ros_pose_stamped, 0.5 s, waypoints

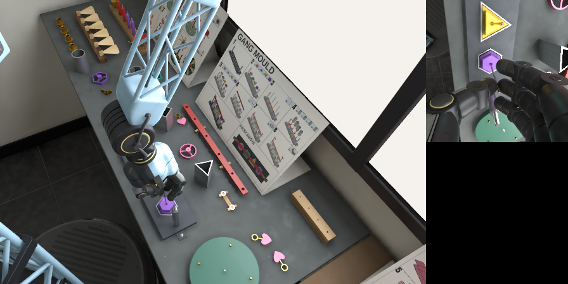R 192 -339 131, 9 -14 -99, 69 -71 17, 0, tips 0 -12 175, 30 7 177, 0 10 179, -30 7 177. Camera -172 -514 905, 57 9 -82, 23 -97 6
pose: {position: {x: 0.1919, y: -0.3394, z: 0.1311}, orientation: {x: 0.924, y: 0.373, z: 0.016, w: 0.084}}
gripper: {position: 0.0000}
thumb: {thumb_x: 0.0000, thumb_y: -0.0117, thumb_z: 0.1753}
index: {index_x: 0.0303, index_y: 0.0072, index_z: 0.1771}
middle: {middle_x: 0.0000, middle_y: 0.0104, middle_z: 0.1785}
ring: {ring_x: -0.0303, ring_y: 0.0068, ring_z: 0.1770}

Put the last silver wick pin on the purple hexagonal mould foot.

pose: {position: {x: 0.1919, y: -0.3396, z: 0.1278}, orientation: {x: 0.924, y: 0.373, z: 0.016, w: 0.085}}
gripper: {position: 0.0001}
thumb: {thumb_x: 0.0000, thumb_y: -0.0128, thumb_z: 0.1754}
index: {index_x: 0.0303, index_y: 0.0075, index_z: 0.1772}
middle: {middle_x: 0.0000, middle_y: 0.0114, middle_z: 0.1785}
ring: {ring_x: -0.0303, ring_y: 0.0076, ring_z: 0.1764}
